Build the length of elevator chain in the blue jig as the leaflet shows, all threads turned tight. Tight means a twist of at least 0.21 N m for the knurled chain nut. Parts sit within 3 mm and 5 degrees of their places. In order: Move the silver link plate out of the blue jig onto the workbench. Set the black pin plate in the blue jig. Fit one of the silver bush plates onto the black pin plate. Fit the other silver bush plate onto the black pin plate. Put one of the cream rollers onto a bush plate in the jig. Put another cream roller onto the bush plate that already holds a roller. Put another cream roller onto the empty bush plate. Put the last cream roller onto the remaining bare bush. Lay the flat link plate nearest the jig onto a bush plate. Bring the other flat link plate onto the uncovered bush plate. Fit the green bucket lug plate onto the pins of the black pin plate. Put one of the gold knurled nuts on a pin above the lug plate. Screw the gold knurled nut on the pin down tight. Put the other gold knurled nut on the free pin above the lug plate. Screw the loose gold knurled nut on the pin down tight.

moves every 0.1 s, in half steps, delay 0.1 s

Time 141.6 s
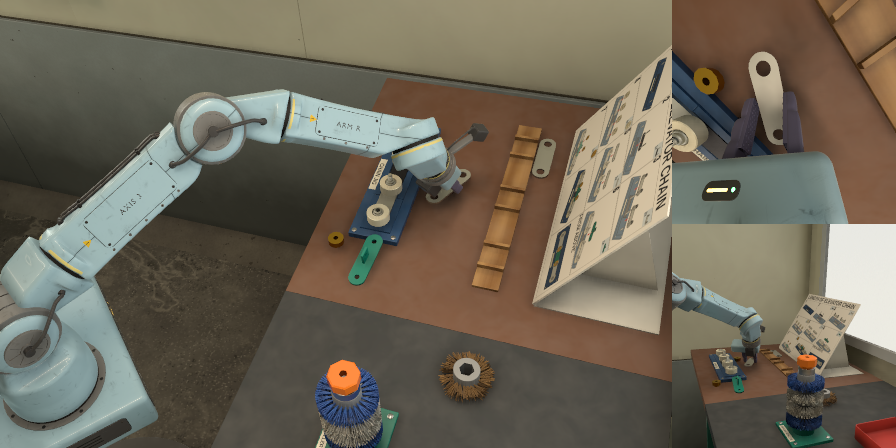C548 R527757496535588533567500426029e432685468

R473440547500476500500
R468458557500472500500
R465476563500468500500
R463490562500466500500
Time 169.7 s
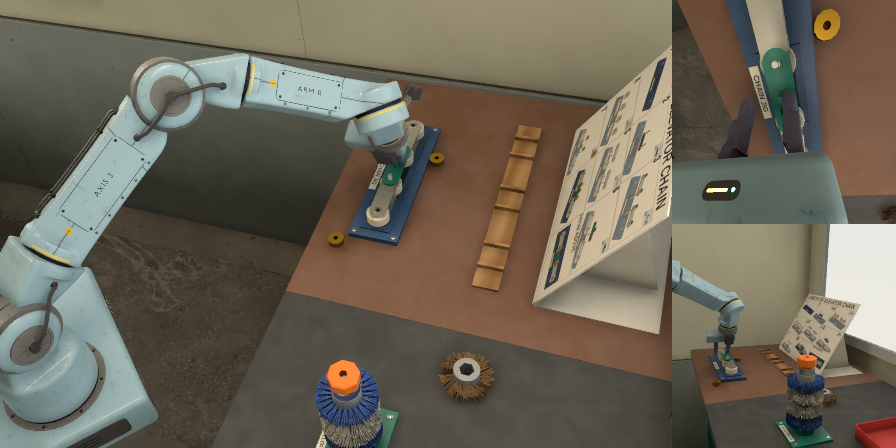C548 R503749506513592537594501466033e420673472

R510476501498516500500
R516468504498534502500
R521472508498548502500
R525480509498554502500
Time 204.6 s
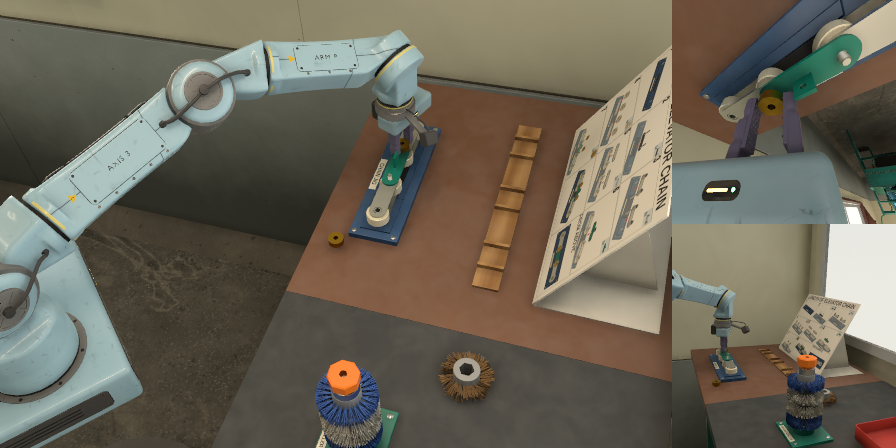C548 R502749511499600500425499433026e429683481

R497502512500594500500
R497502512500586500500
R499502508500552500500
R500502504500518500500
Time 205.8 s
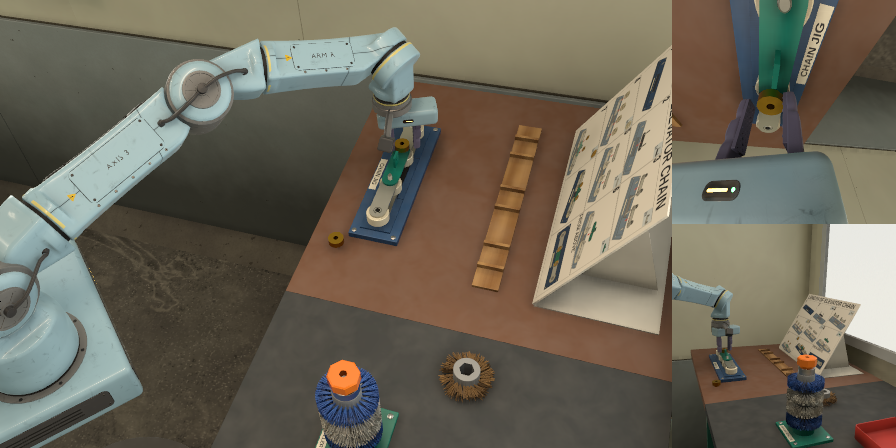C548 R501749514499600500400499495034e428684483

R499464492500434500500
R501478490500414500500e501478492
R505498489500406500500e507486489
R509500489500402500500
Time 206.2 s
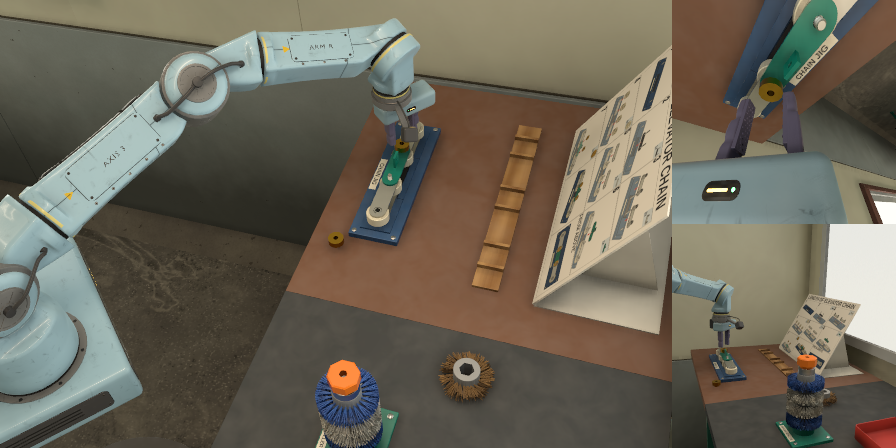C548 R502744512499600500416499445034e427680482

R511500491500400498500
R513500495500396500500
R514500498500396500500
R514500498500392500500
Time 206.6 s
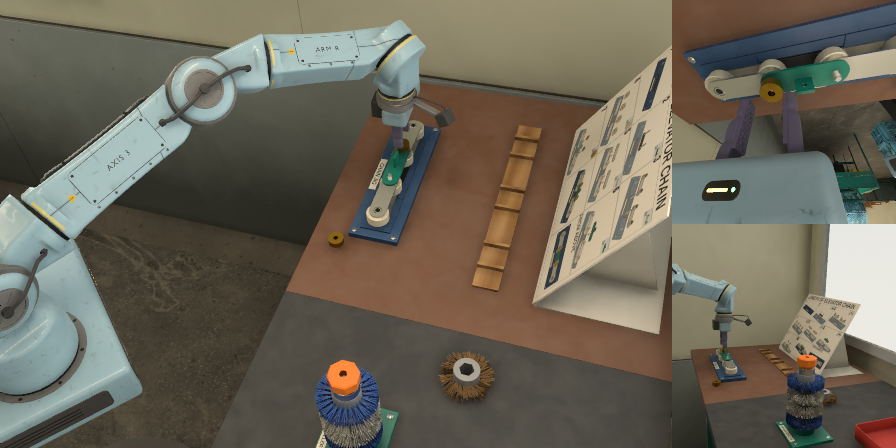C548 R504744510499600499478499403034e430680479

R514500500500390500500
R513502505500390500500
R513504507500390500500
R509510509500402500500
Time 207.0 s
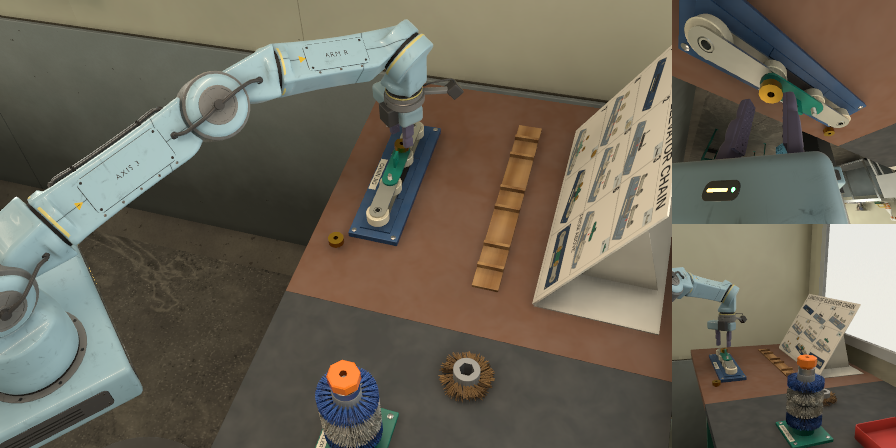C548 R507744511499600499556500417034e434684475

R507520507500422502500
R503524506500454502500
R500522502
R496510502
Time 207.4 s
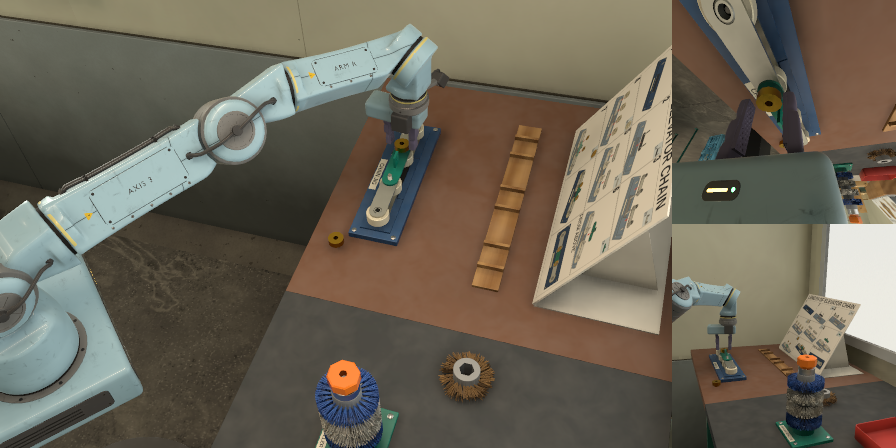C548 R509748512499600499588501453034e439693471

R498504500500500500500
hold
R500500500
R500500500500500500466
R500500500
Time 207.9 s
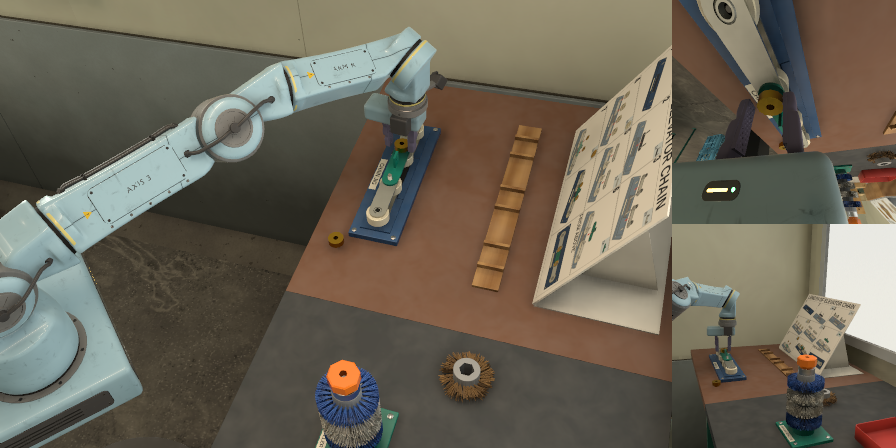C548 R508749512499600499589501454034e438692472

hold
hold
R500500500500506500500
R498500496500544500500
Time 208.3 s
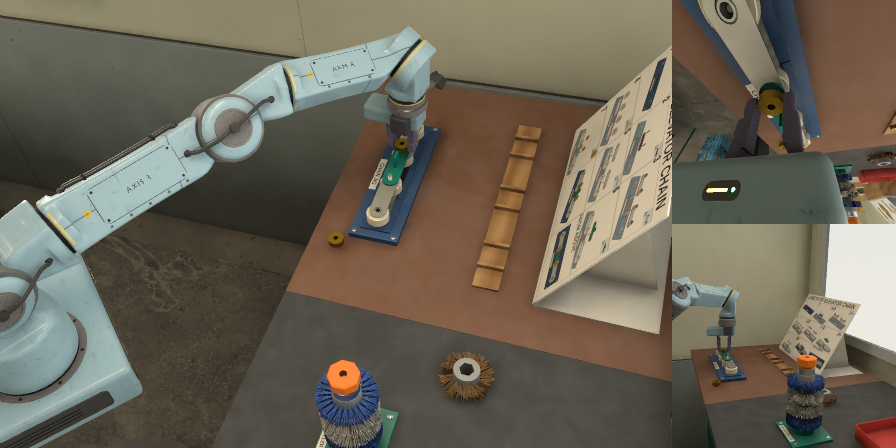C548 R508749512499600499589501453026e438692472

R495502493500588500500
R491502493500610500500
R489502495500612500500
R488502497500608500500
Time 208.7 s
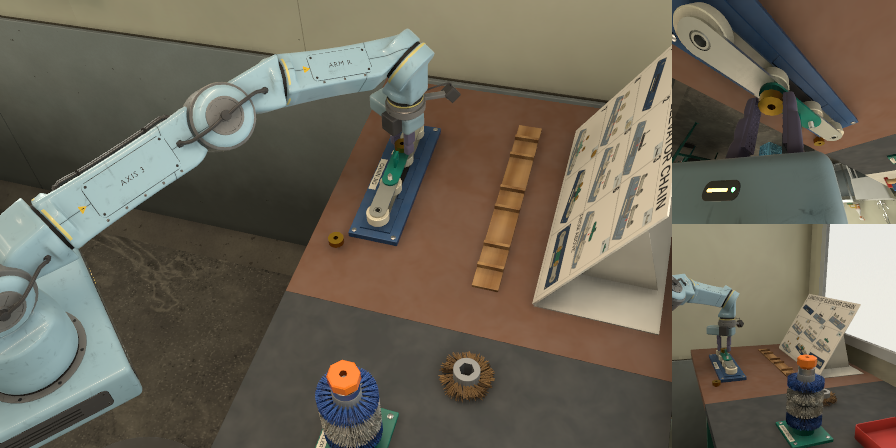C548 R506749511499600499542500409026e434686476

R488502499500608500500
R488502501500608500500
R487502505500606500500
R489502507500606500500
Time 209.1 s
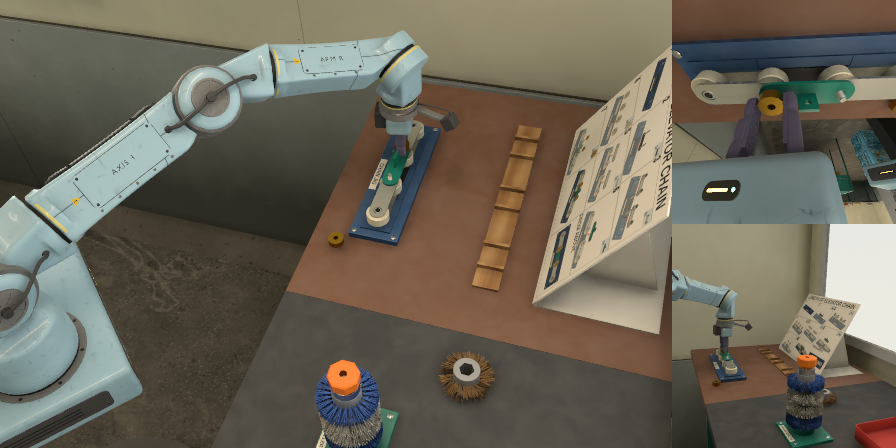C548 R504749511499600499463499407026e430683480

R491502509500604500500
R493502509500598500500
R495502511500594500500
R497502512500592498500
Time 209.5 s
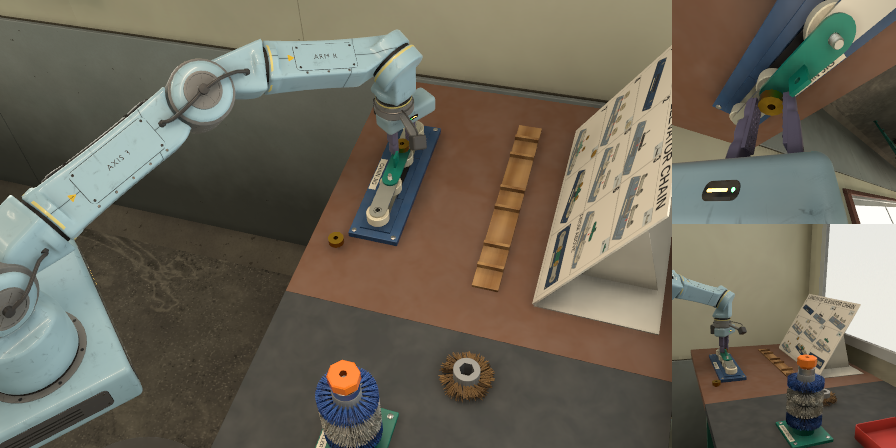C548 R502749512499600499413499451026e428683482

R499502508500566498500
R500502504500528500500
hold
hold
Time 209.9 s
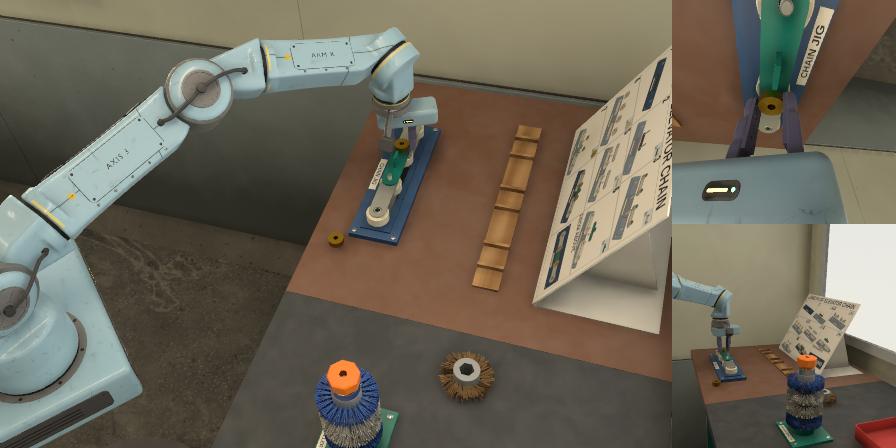C548 R502749513499600500400499496026e428684482

hold
R500502502500500500510
R500502502500500500508
hold
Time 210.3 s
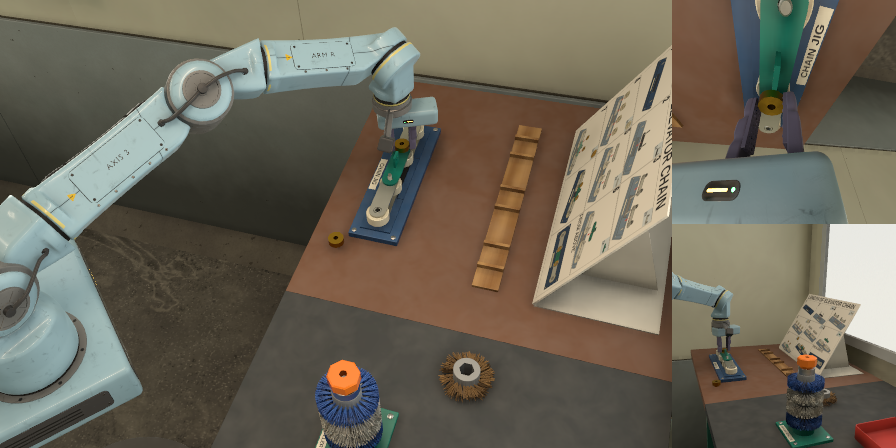C548 R501750514499600500400499496028e428684482

hold
R500492498500492500500
R498474496500468500500
R499462492500442500500
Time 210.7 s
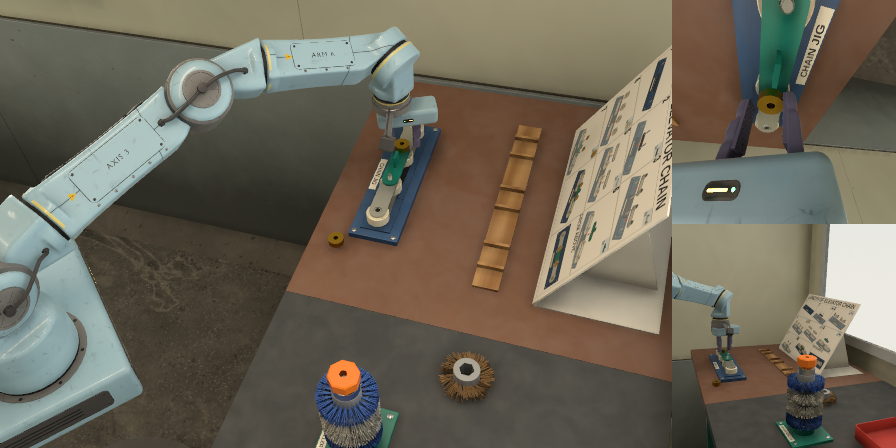C548 R501748513499600499401499486034e427682482

R501474490500420500500
R505494489500408500500
R509502489500402500500
R509498491500400500500
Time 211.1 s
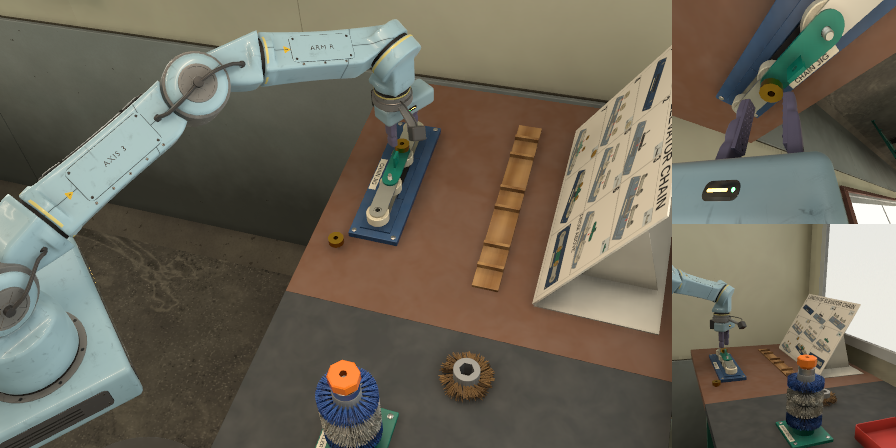C548 R502744511499600499424499435034e427680481

R511498493500396500500
R513500495500396500500
R514502498500394500500
R516502502500390500500
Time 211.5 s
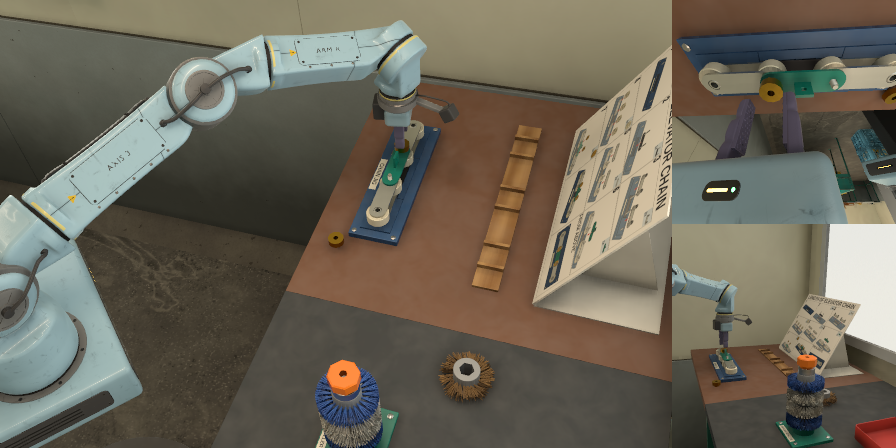C548 R505744510499600499502499400034e431681478

R516500504500390500500
R513500505500388502500
R509508507500400502500
R507522509500414500500
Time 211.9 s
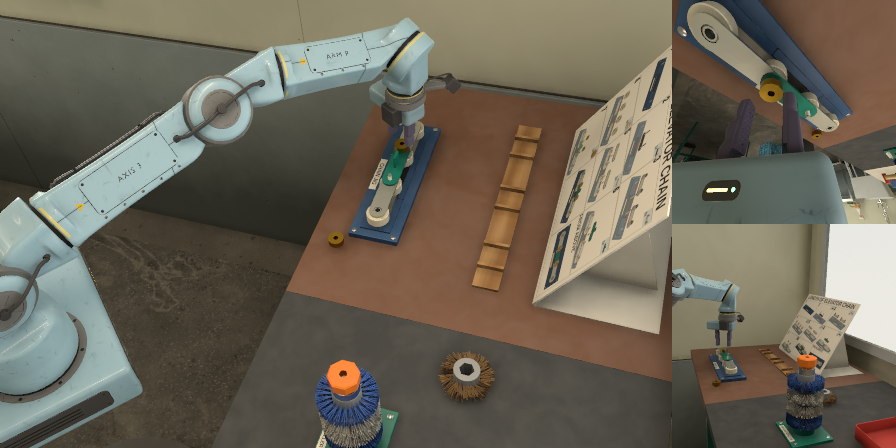C548 R508745511499600499574500433034e436688473

R503524508500442500500
R500520504500476500500
R498516500
hold
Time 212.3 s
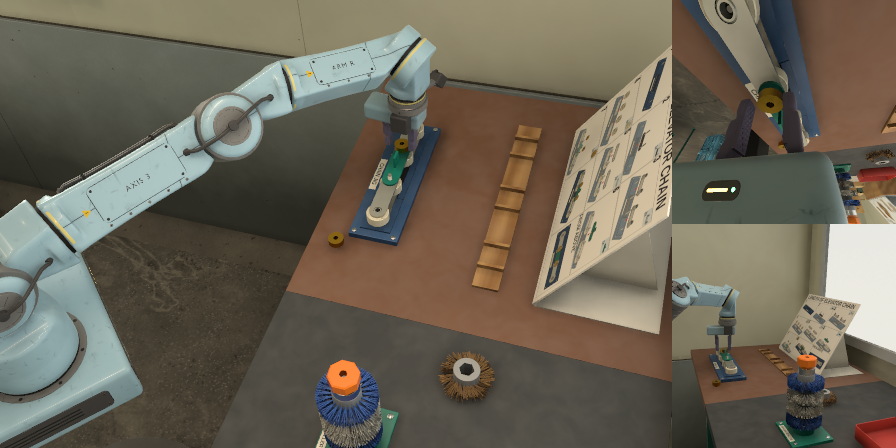C548 R508749512499600499589500454034e438692473

hold
hold
R500500500500500500466
hold
